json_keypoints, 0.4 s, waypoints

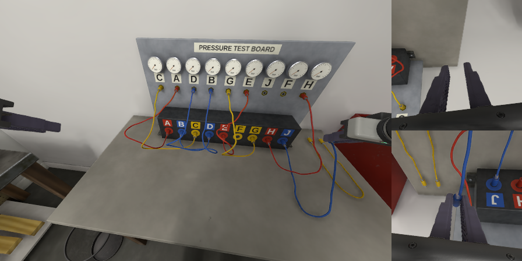R 433 -492 169, 60 -24 -77, 36 93 -1, 14. L 442 369 264, 64 0 -77, 0 100 0, 26. Base. Head -4 42. Camera 153 -6 489, 74 -5 -67, -7 -100 0
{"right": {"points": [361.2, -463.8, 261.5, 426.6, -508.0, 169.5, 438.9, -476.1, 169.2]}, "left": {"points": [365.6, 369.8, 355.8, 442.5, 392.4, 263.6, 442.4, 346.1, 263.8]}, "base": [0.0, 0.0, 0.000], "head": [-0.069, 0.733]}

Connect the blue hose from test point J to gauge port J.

{"right": {"points": [432.1, -339.3, 321.9, 504.2, -368.5, 230.0, 509.2, -349.2, 229.9]}, "left": {"points": [365.8, 369.8, 355.7, 442.8, 392.3, 263.5, 442.6, 346.0, 263.7]}, "head": [-0.071, 0.733]}
